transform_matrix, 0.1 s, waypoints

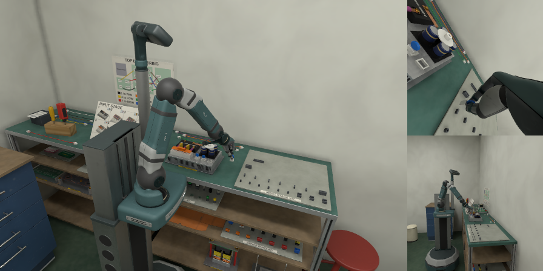R 289 446 146, 35 6 -94, 9 99 9, 0, tips 16 38 125, 17 54 126, 7 45 63. Base. Camera 511 -735 867, -28 85 -45, 94 33 4
matrix: -0.935 0.086 0.345 0.289 0.112 0.992 0.057 0.446 -0.337 0.092 -0.937 0.146; gripper: 0.000; thumb: 0.016 0.038 0.125; index: 0.017 0.054 0.126; middle: 0.007 0.045 0.063
base: 0.000 0.000 0.000

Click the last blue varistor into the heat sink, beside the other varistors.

matrix: -0.936 0.082 0.343 0.289 0.109 0.992 0.059 0.446 -0.336 0.093 -0.937 0.146; thumb: 0.017 0.047 0.122; index: 0.018 0.044 0.123; middle: 0.007 0.044 0.063
base: -0.025 0.000 0.000
